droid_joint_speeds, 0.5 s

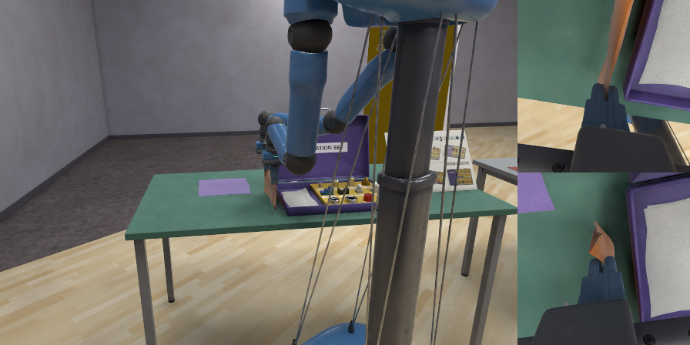R joints -19 31 64 0 -95 49, 585 -44 136, 0 0 -100, -50 -87 0, 2. L joints -26 4 103 0 -106 -5, 418 52 137, 0 0 -100, -51 -86 0, 2. Torso joints 801. Base. Camera -661 959 594, 76 -58 -29, -61 -79 -1

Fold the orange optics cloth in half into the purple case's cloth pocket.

[0.00, 0.00, -0.01, 0.00, 0.00, 0.00, 0.99, 0.00, 0.00, 0.00, 0.00, 0.00, 0.00, 0.98, 0.000, -0.068, -0.116, 0.000]
